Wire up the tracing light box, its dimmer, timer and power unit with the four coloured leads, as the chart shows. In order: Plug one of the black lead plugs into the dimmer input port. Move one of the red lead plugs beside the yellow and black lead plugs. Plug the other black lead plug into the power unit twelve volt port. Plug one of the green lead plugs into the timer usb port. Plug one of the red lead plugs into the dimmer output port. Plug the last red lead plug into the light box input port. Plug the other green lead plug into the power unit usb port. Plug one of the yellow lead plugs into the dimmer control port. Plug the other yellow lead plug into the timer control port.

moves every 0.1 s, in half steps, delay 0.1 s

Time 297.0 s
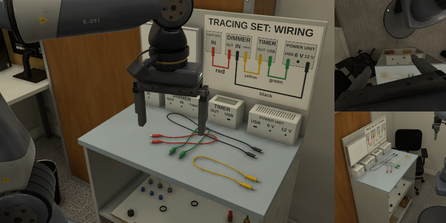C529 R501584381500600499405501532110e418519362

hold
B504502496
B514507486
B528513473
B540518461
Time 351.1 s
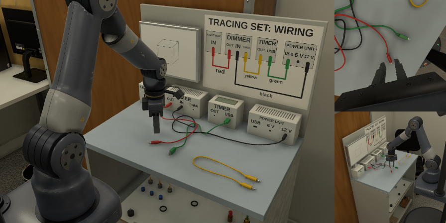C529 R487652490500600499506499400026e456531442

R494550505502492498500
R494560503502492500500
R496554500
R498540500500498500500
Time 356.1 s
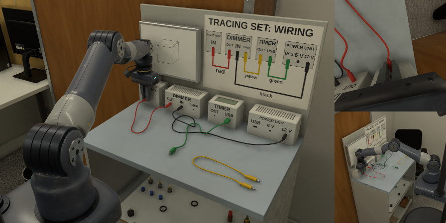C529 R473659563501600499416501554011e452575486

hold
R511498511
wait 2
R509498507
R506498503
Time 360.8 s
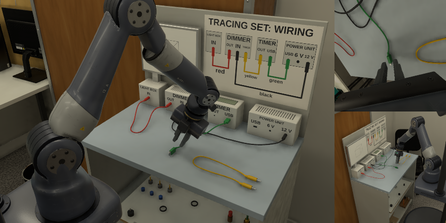C529 R505658474463590524574544449019e481540433

R487530505
R491524507
R494518503
R496512500
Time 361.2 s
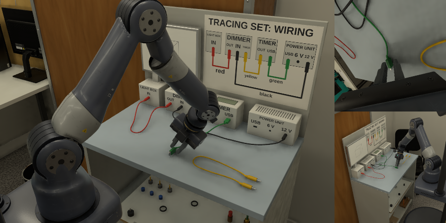C529 R503664476460587529570549448019e485543435

R492504503
R489504507
R487506507
R490508505498500498500
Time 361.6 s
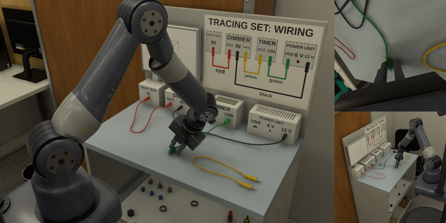C529 R501665477460587530570550449020e484543436

R494508503495500494500
R498506500493500491500
R498506500488500485500
R498506502488500485497
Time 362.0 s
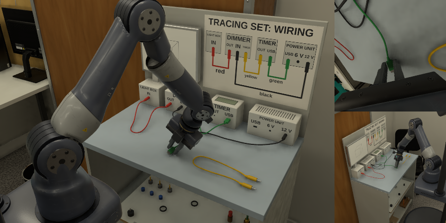C529 R500666477464590526572545447018e481541437

hold
R498504500495498490497
R498506500488494481500
R498508502481490472500
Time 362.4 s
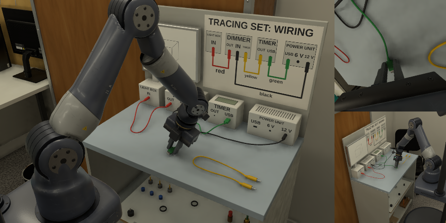C529 R500666478472594520576534445017e477540439

R498508502478488468500
R498508500481488470500
R500508500483490472500
R500508500488492479491
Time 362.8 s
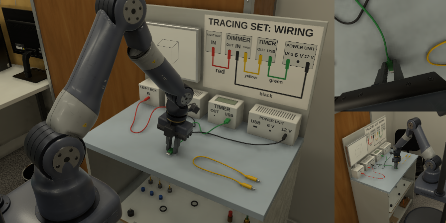C529 R500667478494600504585508449017e470537443

R500506500495496490491
R500504500498498498492
R500504500500500500500
hold
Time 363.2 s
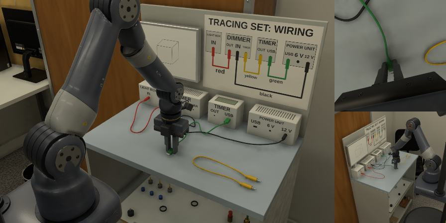C529 R500668478500600499587499451016e468537445

hold
R500478500
R502452500500496500500
R514434500500482500500
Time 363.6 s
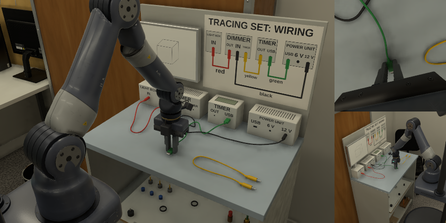C529 R500664478501600500587499451016e466535442

R530432503500462500500
R553450506500432500500
R572472510500408500500
R582486513500396500500
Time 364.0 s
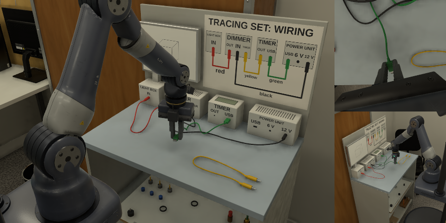C529 R508652480501600500599499487016e467533438

R584490513500394500500
R582492511500396500500
R582494511500394500500
R580498511500394498500
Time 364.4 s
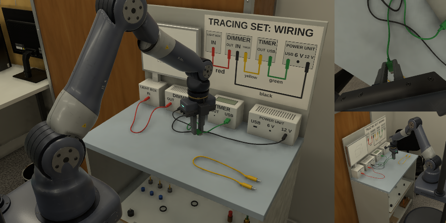C529 R527650482500600499579500561016e476540441

R582500511500392498500
R582504513500394500500
R582508513502394500500
R582510513502392498500
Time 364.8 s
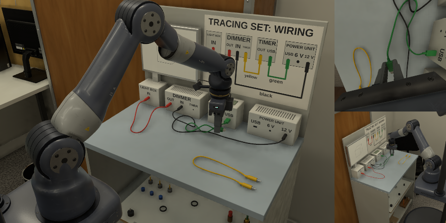C529 R545651485500600499511501599016e487550443

R582512511502394498500
R578514512500396498500
R574512510500404498500
R555508508500426498500
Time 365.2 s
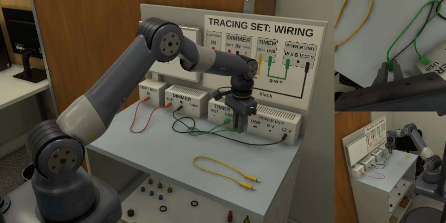C529 R562654488501600500437501578016e497563446

R537506504500450500500
R518502502500474500500
hold
hold
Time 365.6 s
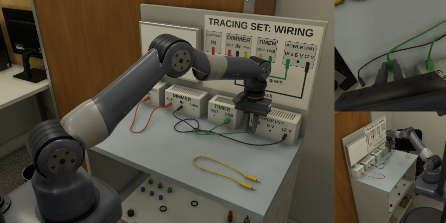C529 R569656489500600500416500554016e500569447

hold
hold
hold
R496498500
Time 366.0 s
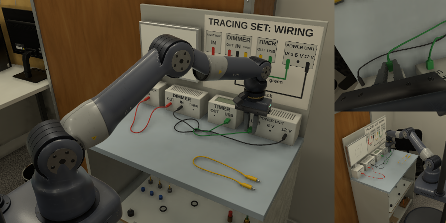C529 R569656489501600500416501554016e500569447

hold
hold
hold
R507510511
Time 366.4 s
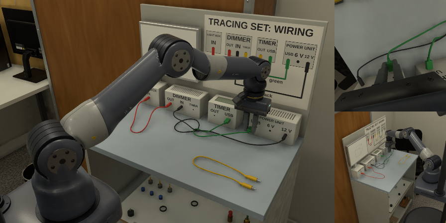C529 R569655489501600500416501555016e500569447

R517522524502498500500
R517520526
R515506523
R512500519
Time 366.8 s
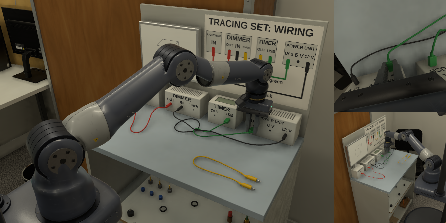C529 R573659495500600500416500554016e503578450

R510500515
R512498519
R512498521
R510498517
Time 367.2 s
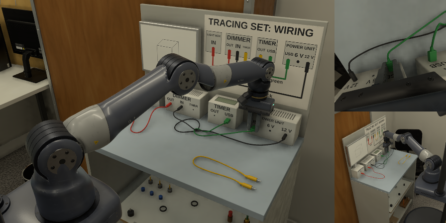C529 R574659496499600499416500554016e505586452

R507498513504500496500
hold
hold
R505500510
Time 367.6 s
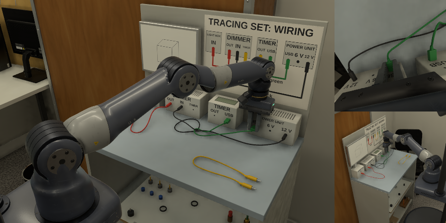C529 R574659497499600499416500554016e505586452

R501500506
R498498500
R496498498
R496498496
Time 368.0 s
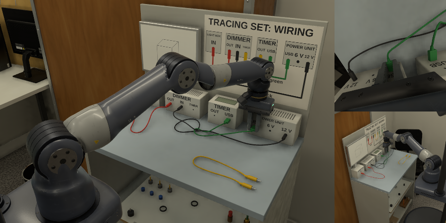C529 R574659497501600500416501554016e504582451

hold
hold
R496498498500500500512
hold
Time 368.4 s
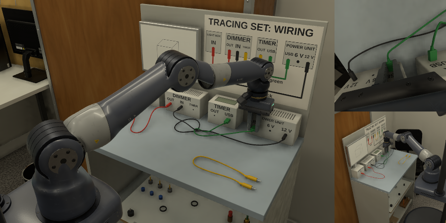C529 R574659497501600501416501554017e504581451

hold
hold
R498494496
R495474489500502500500
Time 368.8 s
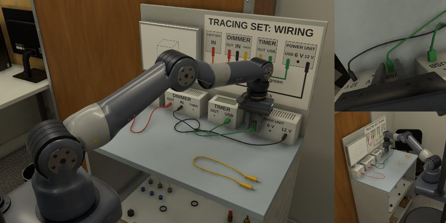C529 R574659496501600500416501554028e503581451

R489452475500512500500
R484450441500540500500
R478462408500570500497
R473476384500592500500
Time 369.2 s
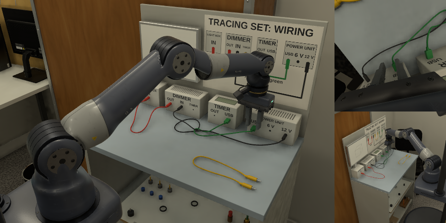C529 R571650485502600500435501576025e499565444

R471488376500600502500
R473500376500602502500
R473508378500600502500
R474514386500594502500
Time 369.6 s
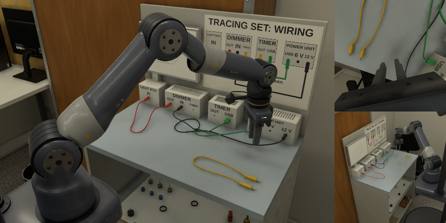C529 R565650458501600500505500600025e495550430

R477516398498584502500
R482514428498562502500
R487510451500542502500
R493504477500520500500
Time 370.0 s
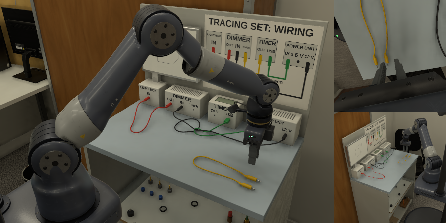C529 R561653441500600500551500586025e493546422

hold
hold
hold
hold
R498524496500502500500
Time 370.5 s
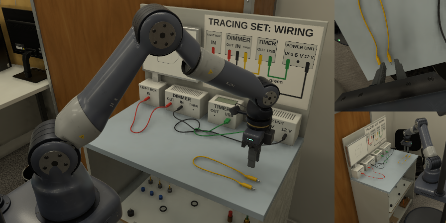C529 R561653440500600500554500584025e493546422

R497548494500504500500
R497558494500504500500
R498554496500504500500
R498538498
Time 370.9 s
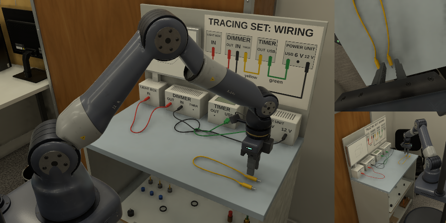C529 R561663440500600500556500583025e498551422

R498522500
R498510500
R498504500
hold
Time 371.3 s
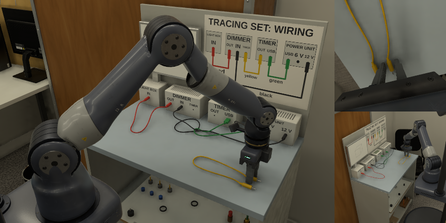C529 R560668440500600500556500583025e499552423

R500500500500500500475
hold
R498500498
hold
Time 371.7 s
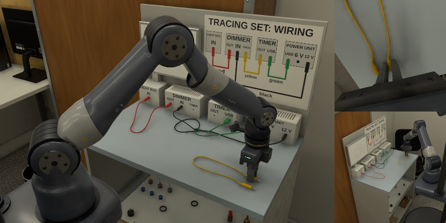C529 R561668440500600500556500583011e499552423

hold
hold
R498476500
R498450502500498500500
R491434513500492500500
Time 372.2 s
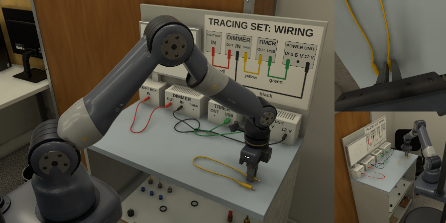C529 R560664440500600500556500583010e497550422

R481434530500482500500
R468452556500470500500
R458472577500458500500
R451486586500454500500
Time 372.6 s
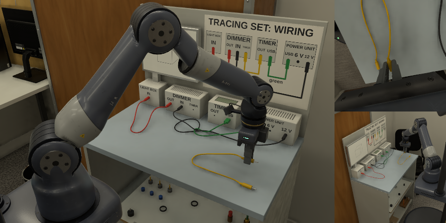C529 R556653449500600499541500591010e490544427

R449488590500452500500
R449490588500452500500
R449490590502450500500
R451494588502452500500
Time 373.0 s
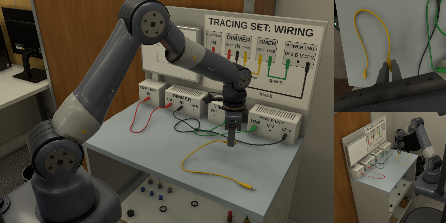C529 R545651468501600499505501600010e483542436

R453496588500452500500
R451500588500452500500
R449504588500452500500
R451506586502452500500
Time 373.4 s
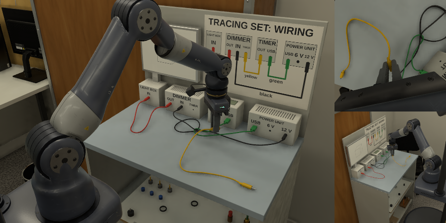C529 R535650488501600499469501595010e479544445

R451508586502452500500
R451512588500452500500
R451514588500452500500
R453512584502454502500
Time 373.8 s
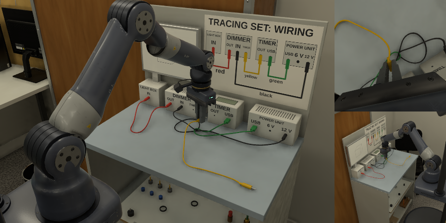C529 R524653508502600499437502578010e475549456

R454510577502458500500
R464508560502466500500
R476506541500476500500
R490502519
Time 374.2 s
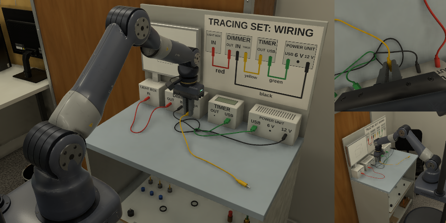C529 R515655523501600500417501556010e472554463

hold
R500498498502500500500
hold
hold
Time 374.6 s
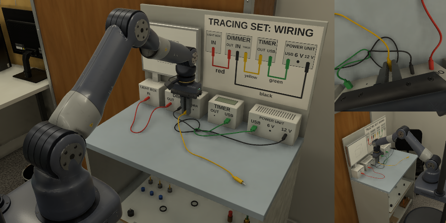C529 R514656525501600500416501554010e472555464

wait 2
R502498498
hold
R502498496
hold
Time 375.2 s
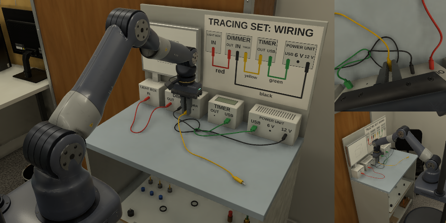C529 R515656525501600500416501554010e472555464

R500498498
hold
R502506504
R507518513
R512520521
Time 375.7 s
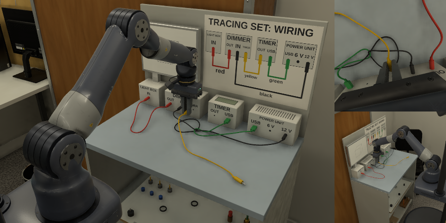C529 R515657526501600500416501554010e473557465

R514512521
R512504517
R509500513
R509498513
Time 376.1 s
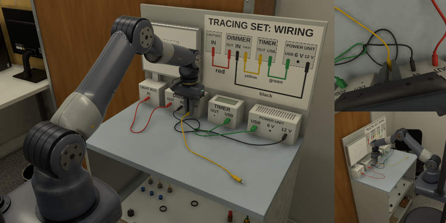C529 R518659530501600500416501554010e475562468

R510498515
R512498517
R512498519
R512498519
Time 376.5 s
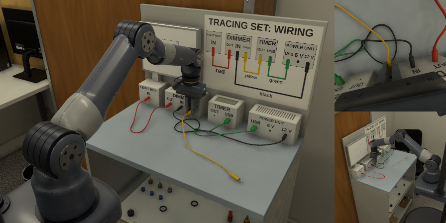C529 R519659532500600499416501554010e476565470

hold
hold
R505498508
R502498504
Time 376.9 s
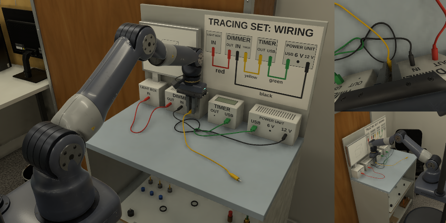C529 R520659533500600499416501554010e476566470

R500498500
R498498496
hold
R498498496
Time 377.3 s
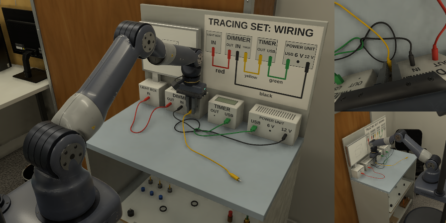C529 R520659533501600500416501554010e476564469

hold
hold
R498498496500500502515
hold
hold
